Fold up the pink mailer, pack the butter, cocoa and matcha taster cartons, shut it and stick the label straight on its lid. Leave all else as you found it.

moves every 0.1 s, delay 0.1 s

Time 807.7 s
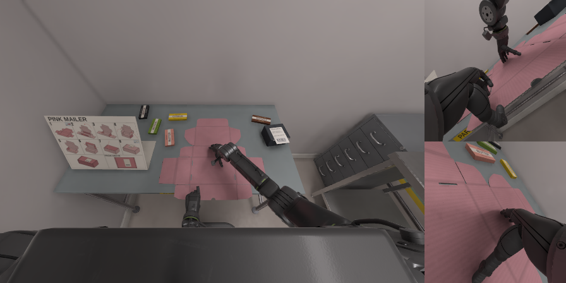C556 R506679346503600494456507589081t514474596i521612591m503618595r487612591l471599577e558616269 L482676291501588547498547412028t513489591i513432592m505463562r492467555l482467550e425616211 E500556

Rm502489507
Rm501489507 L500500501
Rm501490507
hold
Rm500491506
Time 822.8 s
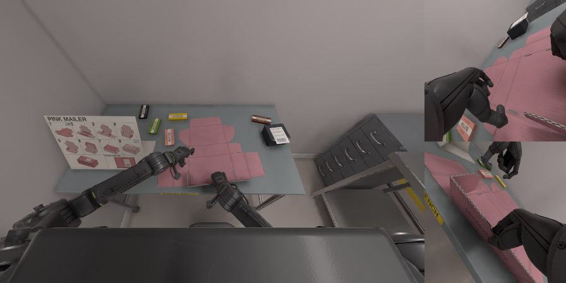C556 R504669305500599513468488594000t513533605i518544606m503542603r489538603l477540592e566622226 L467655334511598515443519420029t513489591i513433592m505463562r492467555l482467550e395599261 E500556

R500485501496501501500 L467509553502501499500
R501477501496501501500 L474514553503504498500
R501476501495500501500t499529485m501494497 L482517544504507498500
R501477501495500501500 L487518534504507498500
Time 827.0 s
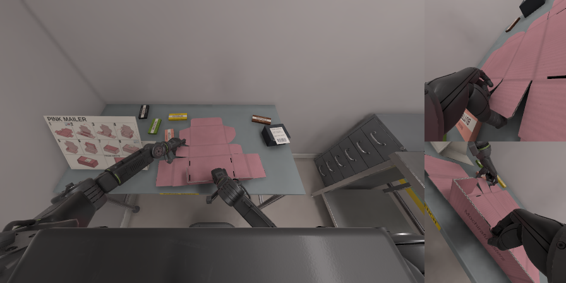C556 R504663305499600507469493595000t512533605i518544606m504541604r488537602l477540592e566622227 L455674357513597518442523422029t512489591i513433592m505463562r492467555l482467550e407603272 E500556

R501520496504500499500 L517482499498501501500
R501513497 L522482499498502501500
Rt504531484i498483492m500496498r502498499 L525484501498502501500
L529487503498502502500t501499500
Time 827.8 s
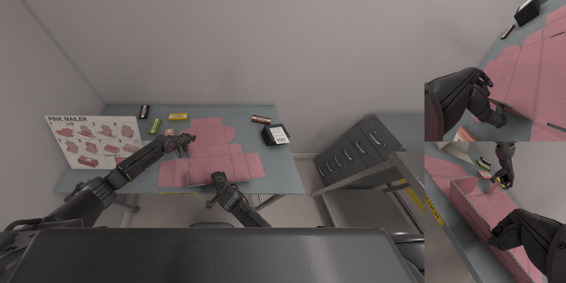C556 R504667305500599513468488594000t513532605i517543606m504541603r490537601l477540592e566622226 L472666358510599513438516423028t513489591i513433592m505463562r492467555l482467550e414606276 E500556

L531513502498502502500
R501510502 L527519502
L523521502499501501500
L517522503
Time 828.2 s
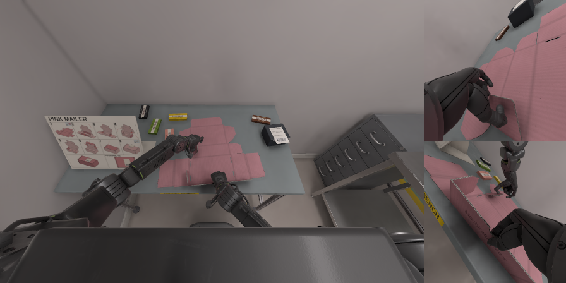C556 R503667305500599513468488594000t513532605i517543606m504541603r490537601l477540592e565622226 L481671358508599511437513424028t513488591i513433592m505463562r492467555l482467550e423608279 E500556

L513521503
L508518502
L505514502t500501500
L502509502
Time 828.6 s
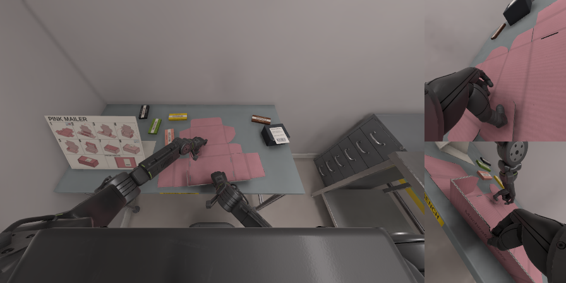C556 R503667305499599513468488594000t513532605i517543606m504541603r490537601l477540592e565622226 L485677358508599510436513424028t513488591i513433592m505463562r492467555l482467550e427608281 E500556

L501503501t500501499
L497487501
L493472500
L486457499500499499500e469493493
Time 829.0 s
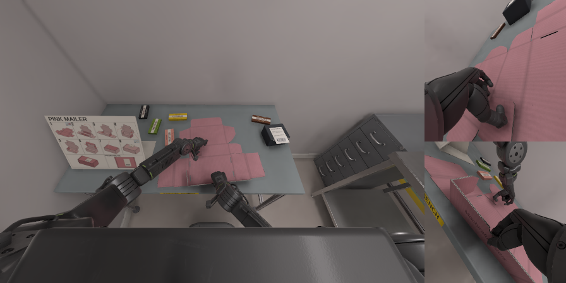C556 R503667305499599513468488594000t513532605i517543606m504541603r490537601l477540592e565622226 L485676358508599510436513424028t513489590i513433592m505463562r492467555l482467550e428609281 E500556

L479451496501497499500e462492489
L470453489503492498500
L463460479504487497500t500501500
L457470470505483496500t500501500
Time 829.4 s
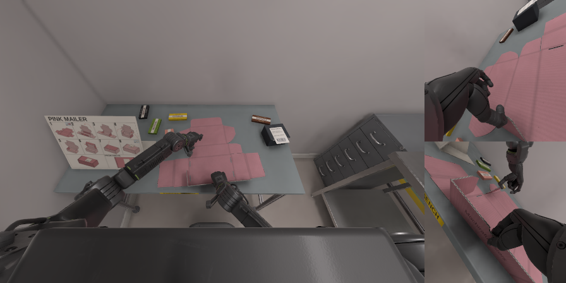C556 R503667305499599513468488594000t513532605i517543605m504541603r490537601l477540592e565622226 L477660356509599513441515421028t513489590i513433592m505463562r492467555l482467550e417607277 E500556

L455477464506482496500t499500500
L454483461506482496500t500499500
R501509502 L454488458507483497500
R501505502498502499500 L455493457508484497500
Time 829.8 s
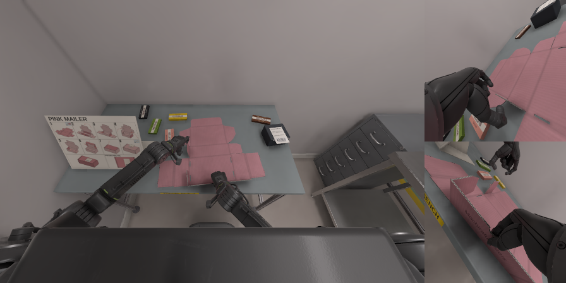C556 R504667305500599513468488594000t513532605i517543606m504541603r490537601l477540592e566622226 L461652343510597523461525411028t513489591i513433592m505463562r492467555l482467550e402608254 E500556

R501499503497503499500 L456497455509486497500
R501491504496505499500 L456499454509487497500t500501500
R501483504495506500500 L457501453509487498500
R501477503495507500500 L459507453509488498500
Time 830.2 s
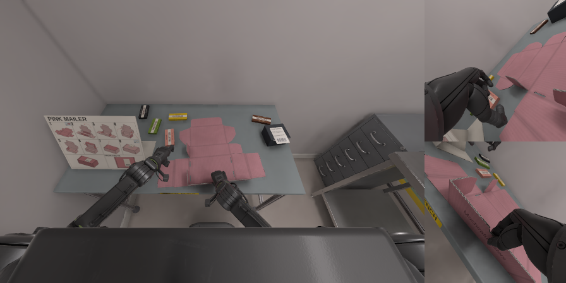C556 R504666305501600510472491596000t513532605i517543606m504541604r490538602l477540592e565622225 L448651329510594532475534409028t513489591i513433592m505463562r492467555l482467550e398607235 E500556

R501476501495506500500 L464516454508489499500
R501479501496505500500t504530485m500494497r501495497 L473527461506492500500
R501484501497504500500 L483535470
R501490501 L491536480
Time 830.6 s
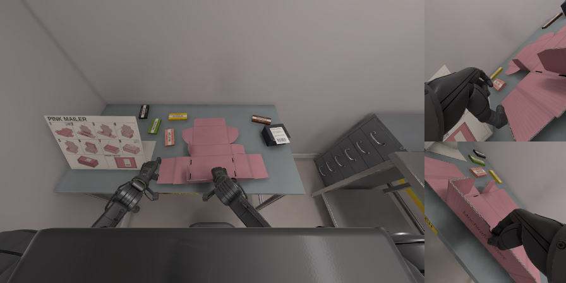C556 R504658306501600504479496598000t513533605i517543606m503541604r490539602l477540592e561623227 L436658316507591542486542410029t513489591i513433592m505463562r492467555l482467550e404605210 E500556

L496531487
L498520492
L500510495
hold
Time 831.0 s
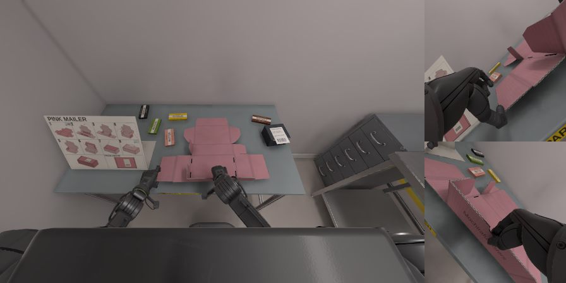C556 R504657306501600503480497598000t513533605i517543606m503541604r490539602l477540592e560623227 L434665312506591542486542410029t513489591i513433592m505463562r492467555l482467550e408607207 E500556

hold
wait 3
L500500500
L500500501
hold
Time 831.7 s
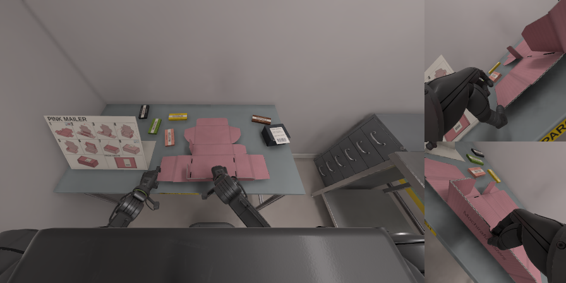C556 R504657306501600503480497598000t513533605i517544606m503541604r490538602l477540592e560623227 L434666312506591542486542410029t513489591i513433592m505463562r492467555l482467550e409607207 E500556

hold
hold
L500510498500499500500
L500520497
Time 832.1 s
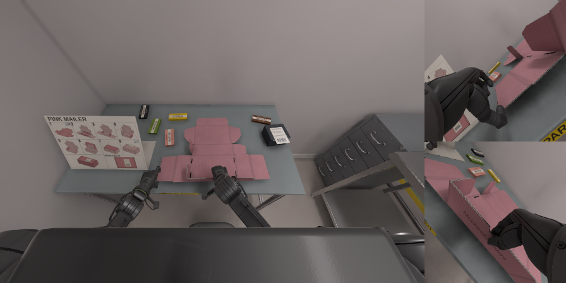C556 R504657306501600503480497598000t513533605i517544606m503541604r490538602l477540592e560623227 L434667312506591542486542410029t513489591i513433592m505463562r492467555l482467550e409607207 E500556

L500523501
L500518507
Rt503529485m501494496 L501511515
R500501499 L500505520
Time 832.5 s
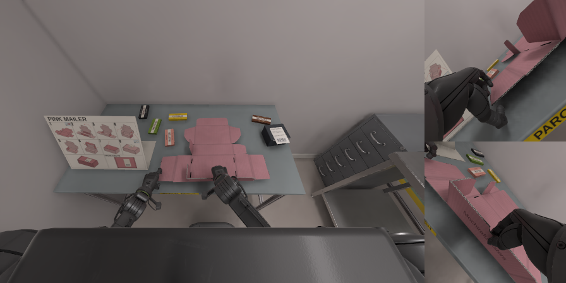C556 R504657306501600503480497598000t513533605i517544606m503541604r490538602l477540592e560623227 L434673313506591542487542410029t513489591i513433592m505463562r492467555l482467550e412610209 E500556

R500507499501501500500 L500500518
R500515498503501500500e504499497 L500495512
R501522497505500500500e510498499 L501490506
R501527496506500499500e514498502 L503484502
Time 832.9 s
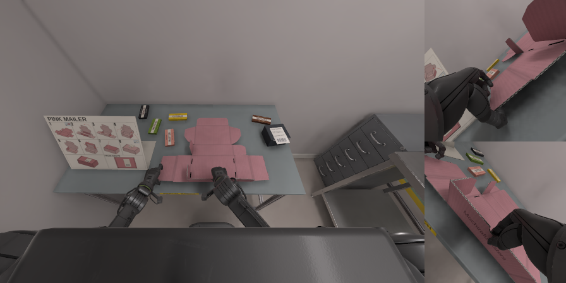C556 R504660306501600505480495598000t513533605i517544606m503541603r490538602l477540592e560623226 L434673318506591542487542410029t513489591i513433592m505463562r492467555l482467550e412612214 E500556

R502527496505500499500e511498501 L507479500
R501525497505500499500e506499499 L511473499
R501517498e502499498 L517467499t500499500
Rt504530484m501496499r500498499e501500498 L521461500
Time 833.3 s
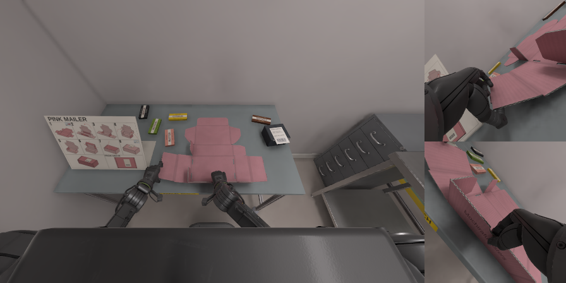C556 R504667306502599512480488597000t512532605i517543606m503540603r490537601l477540592e564622227 L437665319506591542487542410029t513489591i513433592m505463562r492467555l482467550e409610214 E500556

L527460501500499500500
L531461503
L535465503
L539469503
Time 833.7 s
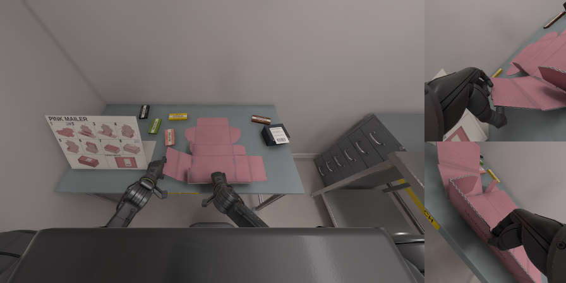C556 R504668306502599513480487597000t513532605i517543606m503541603r490537601l477540592e564622227 L445653319505591542488542410028t513489591i513433592m505463562r492467555l482467550e410610213 E500556

L542474503
L545478503
L548483503t500500499
L549488503
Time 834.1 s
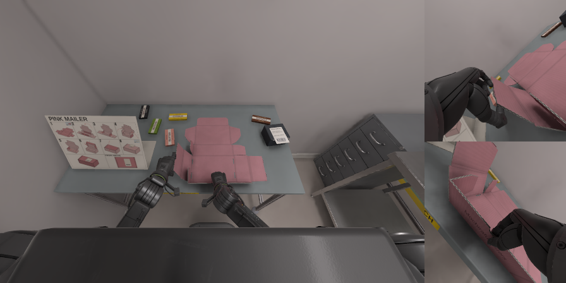C556 R504667306502599513480487597000t513532605i517543606m503541603r490537601l477540592e564622227 L458645319505591542488542410028t513489591i513433592m505463562r492467555l482467550e417614214 E500556

L546493504t501500499e536513506
L541498504e532510506
L532501503e522507506
Le510504504
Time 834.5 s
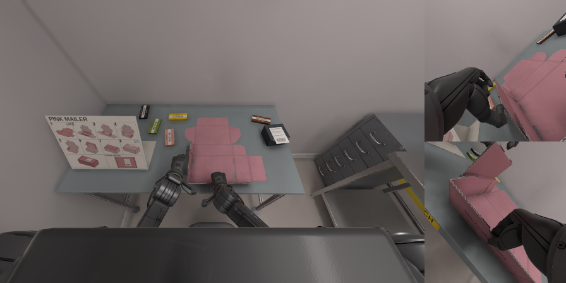C556 R503668306502599513480487597000t513532605i517543606m503541603r490537601l477540592e563622227 L473642319505591542488542410028t513488590i513433592m505463562r492467555l482467550e429619216 E500556

L497499501t501501500
L477497499
L468497496
L469497494
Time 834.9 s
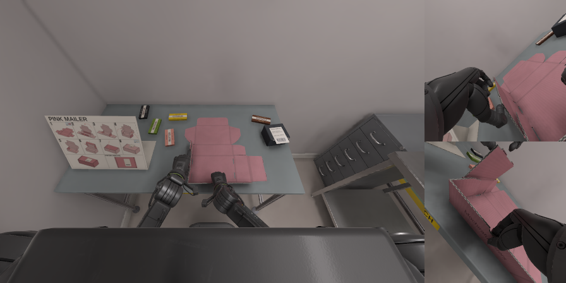C556 R503667306502599513480487597000t513532605i517543606m503541603r490537601l477540592e563622227 L472641319505591542488542410028t513489590i513433592m505463562r492467555l482467550e429619216 E500556

L473498492t500501500
L476497491
L478495483500500500500
L480492478
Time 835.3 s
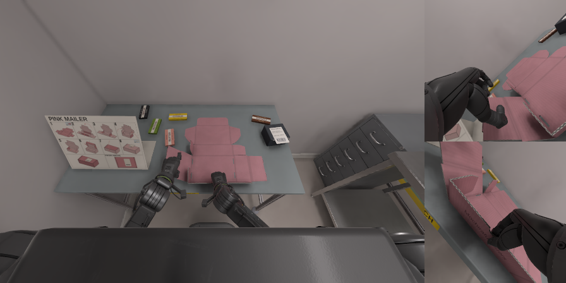C556 R504667306502599513480487597000t513532605i517543606m503541603r490537601l477540592e564622227 L463640315506591542488542410029t513489591i513433592m505463562r492467555l482467550e420615213 E500556

L486493481
hold
hold
hold
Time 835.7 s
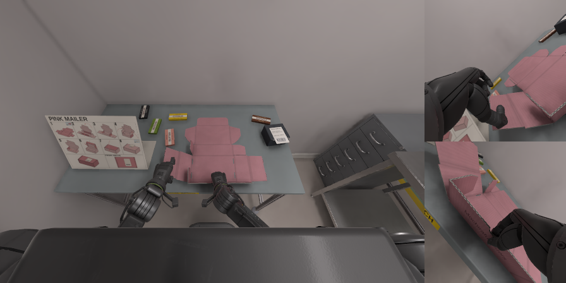C556 R504667306502599513480487597000t513532605i517543606m503541604r490537601l477540592e564622227 L458638309506590542488543410029t513489591i513433592m505463562r492467555l482467550e415609206 E500556

hold
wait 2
L500502504
hold
L500502504
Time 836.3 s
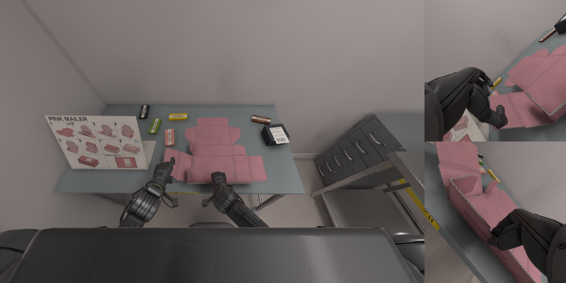C556 R504667306502599513480487597000t513532605i517543606m503541604r490537601l477540592e564622227 L458638309506590542488543410029t513489591i513433592m505463562r492467555l482467550e415609206 E500556

hold
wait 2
Lt500501504i500497505m500500505r500500501
Lt502507510i501490511m499497519r500502511l501502505
Lt499514513i502483512m498478537r498488536l501499524
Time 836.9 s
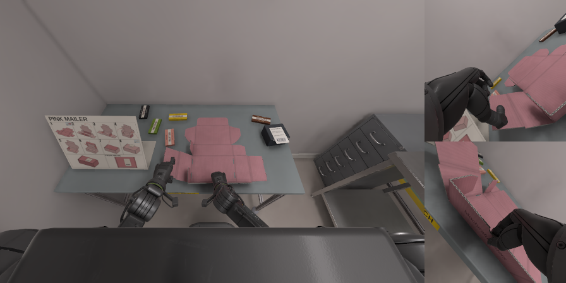C556 R504667306502599513480487597000t513532605i517543606m503541604r490537601l477540592e564622227 L458639310506590542488543410031t513490593i513430595m505464566r492467556l482467550e415609206 E500556

Lt499517508i503485507m499457536r498458545l497477539
Lt501514502i504493502m499451521r498444532l493452532
Lt500507500i503497500m500472507r500456510l493453513
Lt499503500m500485500r501483499l497470497
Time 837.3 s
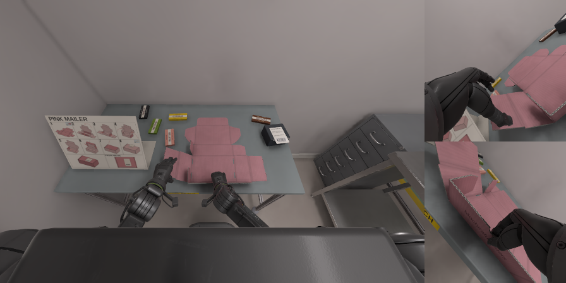C556 R504667306502599513480487597000t513532605i517543606m503541604r490537601l477540592e564622227 L458639310506590542488543410080t514509603i516413605m503419606r489423604l477435593e415609206 E500556

Lr500493499l500486494
Li500499500m500496499
Rt502521491i500489495m500497498 Lt500497501i500504501m500503499r500504500l501506503
R501509502t500505499i500497499m500499500r500499500 Lt500491501i500509501m500509500r500511500
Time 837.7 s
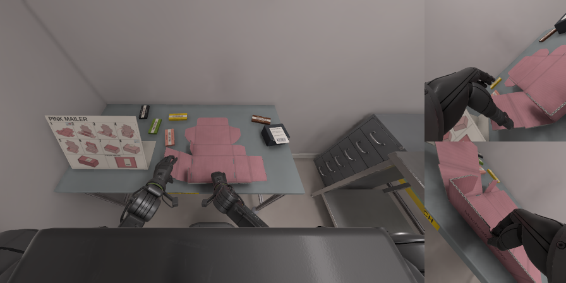C556 R504667306502599513480487597000t513532605i517543606m503541604r490537601l477540592e564622227 L458639310506590542488543410081t512510603i517412605m503411606r490411602l476414587e415609206 E500556

R501507502t500499500i499501500m500501500r500501500l500501500 Lt500489501i500513501m500512500r500511500l500509504
R501505502i499502500m500503501r500502500l500502500 Lt500488500i500511500m500512500r500511500l500509502
R501499501501499500500t499499499i500502499m500503500r500503500l500503500 L502501501t500489500i500510500m500512500r500511500l500507501
R501493497505497500500t500499499i500503500m500503500r500504500l500503500 L509504498500501501500t500495500i500498500m500503500r500505500l500502500
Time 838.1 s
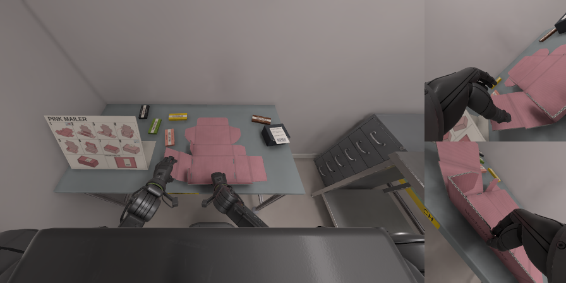C556 R504669305502599512480488597002t513529605i517544606m503542603r490538601l477541592e564622226 L458639309506591542488542410062t513499605i517425606m503423605r490423603l477426592e415609205 E500556

R503489492511495500500t500495499i500509500m500508500r500507500l500508500 L518507495499502502500t500490500i500504500m500503500r500505500l500501499e508504502
R511484489516494499500t500489499i500513500m500512501r500516501l500516500 L529512493499504503500t500498500i500502500m500503500e515507502
R520481488517495500500t500486500i500516500m500514502r500518501l499519500 L536515492498505503500t500497500i500502500m500505500l500501500
R532483491511499501500t500484500i500517500m500515501r500518501l501517501 L540517491498505504500i500503500m500503500
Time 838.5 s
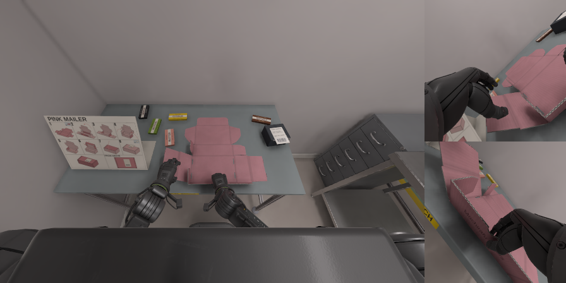C556 R505666304502598522476479595015t513524604i517553605m503550604r490547602l477550592e567621223 L463641308505591541485541410047t513489605i517430606m504429605r490431603l477430592e418611205 E500556

R542487495504505502500i500513500m500515501r500517500l500513500 L541518491498505504500t501489498i500504499m500502499
R548491499499509502500m500511500r500511500l501508500 L541518491498506504500t500501500i500498500m500501500
R550493500496511503500r500507500l500506499 L541518491498506503500t500502500i500500499
R550493501495512503500m500503500e530486494 L541518491498506503500e522507505
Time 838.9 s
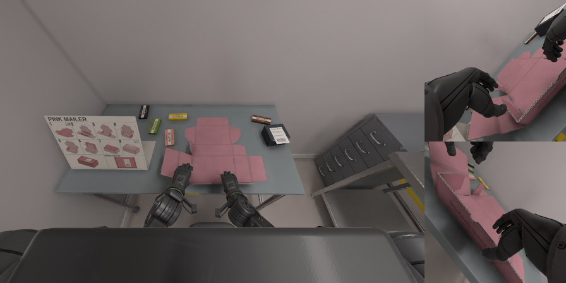C556 R517661302501595530479471593047t513509604i517570605m503568605r490568602l477569592e577617216 L476647305503592539478539410039t513484604i517432605m504433605r490432603l477430592e427614205 E500556

R549494501495512503500 L540517490498505503500i500502500e514508510
R545494502495511503500l500501500 L536516491499505504500e507508515
R539495501496509502500 L531514492499505503500e504507515
R532496501496508502500 L525512494499504502500e504506513
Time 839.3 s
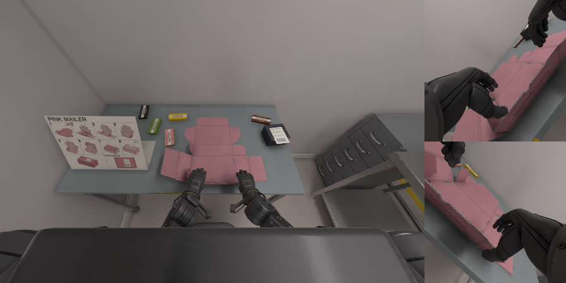C556 R534658302500597524494476597050t513508604i517571605m503571605r490571602l477573592e588610214 L490653301501593537470536411044t513489604i517432605m504433605r490432603l477430592e433617208 E500556

R524497501497506501500 L519509495499503502500e503505512
R514498500498504501500 L512506497e501503508
R506499500
R502500500500501500500 L501501499
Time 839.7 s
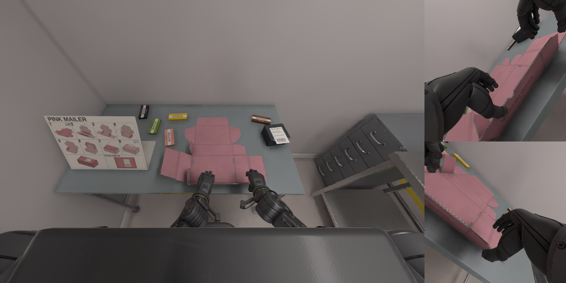C556 R542657301500598521500479598050t513508604i517571605m503571605r490571602l477573592e592608213 L496656300500593537467534412044t513489604i517432606m504433605r490432603l477430592e434618211 E500556

R500500500
hold
hold
hold
